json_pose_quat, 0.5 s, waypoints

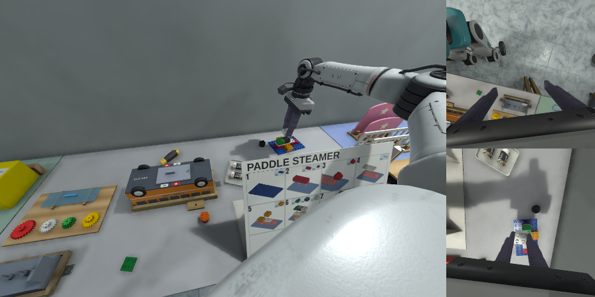R 447 -590 118, 0 1 -100, 90 -44 0, 31. L 254 432 304, 0 0 -100, 0 100 0, 128. Base. Head -33 43. Camera 139 -45 531, 61 -40 -68, -55 -84 0
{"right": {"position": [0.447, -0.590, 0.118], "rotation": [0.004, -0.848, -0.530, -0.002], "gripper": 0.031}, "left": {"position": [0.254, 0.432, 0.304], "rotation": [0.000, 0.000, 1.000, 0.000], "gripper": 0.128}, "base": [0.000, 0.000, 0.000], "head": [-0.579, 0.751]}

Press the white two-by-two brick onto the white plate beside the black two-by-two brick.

{"right": {"position": [0.450, -0.659, 0.081], "rotation": [0.002, -0.790, -0.613, -0.001], "gripper": 0.000}, "head": [-0.577, 0.751]}
